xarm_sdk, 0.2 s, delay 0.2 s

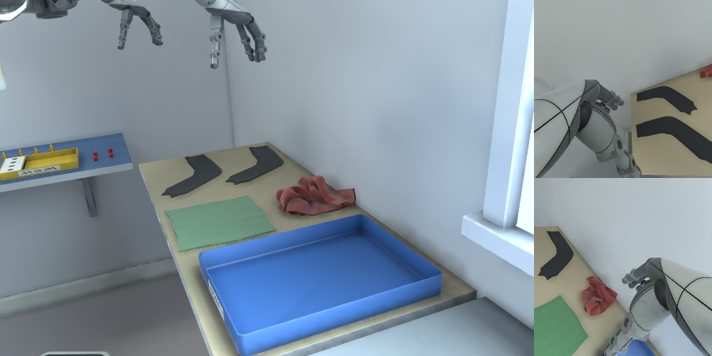R 537 -419 436, 0 0 -100, 100 0 0, 104, tips 9 -10 133, 25 112 135, 7 113 135, -11 113 131. L 558 71 455, 0 0 -100, -100 0 0, 104, tips 9 10 133, 25 -112 135, 6 -113 135, -11 -113 131. Base. Camera -132 -1295 571, 60 71 -37, 74 -66 -6
right.set_servo_cartesian([536.6, -419.0, 436.5, -179.9, -0.1, 90.1])
right.set_gripper_position(850)
right.move_thumb(8.8, -9.9, 133.1)
right.move_index(24.9, 112.2, 134.9)
right.move_middle(6.5, 112.7, 135.3)
right.move_ring(-11.4, 113.1, 131.3)
left.set_servo_cartesian([557.7, 70.8, 455.1, 179.9, 0.1, -89.9])
left.set_gripper_position(850)
left.move_thumb(8.8, 9.9, 133.1)
left.move_index(24.9, -112.4, 134.9)
left.move_middle(6.5, -112.6, 135.3)
left.move_ring(-11.3, -113.2, 131.3)
base.move(0.0, 0.0, 0.0)

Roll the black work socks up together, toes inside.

right.set_servo_cartesian([536.6, -418.4, 436.7, -180.0, -0.1, 90.0])
left.set_servo_cartesian([558.2, 71.1, 455.2, 179.9, 0.1, -90.0])
base.move(40.6, 37.6, -3.9)
